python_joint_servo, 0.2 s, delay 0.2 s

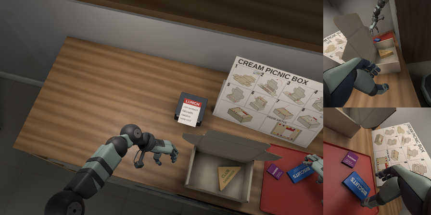R joints 122 39 16 69 2 -29 -75, 631 -370 954, 9 -11 -99, 79 61 0, 70, tips 13 -3 104, 17 78 107, 3 82 105, -10 82 102. L joints 125 35 27 83 -3 -54 -59, 520 173 999, -37 -21 -91, -50 87 0, 37, tips 13 -15 104, 18 -64 105, 3 -64 105, -10 -64 102. Torso joints 737. Base. Camera 353 148 1952, 36 9 -93, 25 -97 0
right.servo_j([2.130, 0.684, 0.286, 1.207, 0.037, -0.509, -1.302])
right.gripper.move(0.070)
right.move_thumb(0.013, -0.003, 0.104)
right.move_index(0.017, 0.078, 0.107)
right.move_middle(0.003, 0.082, 0.105)
right.move_ring(-0.010, 0.082, 0.102)
left.servo_j([2.178, 0.609, 0.470, 1.442, -0.047, -0.944, -1.032])
left.gripper.move(0.037)
left.move_thumb(0.013, -0.015, 0.104)
left.move_index(0.018, -0.064, 0.105)
left.move_middle(0.003, -0.064, 0.105)
left.move_ring(-0.010, -0.064, 0.102)
torso.move(0.737)
base.move(0.000, 0.000, 0.000)

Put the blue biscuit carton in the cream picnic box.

right.servo_j([2.013, 0.677, 0.306, 1.156, -0.036, -0.500, -1.332])
right.move_index(0.018, 0.081, 0.106)
left.servo_j([2.176, 0.608, 0.471, 1.441, -0.047, -0.945, -1.031])
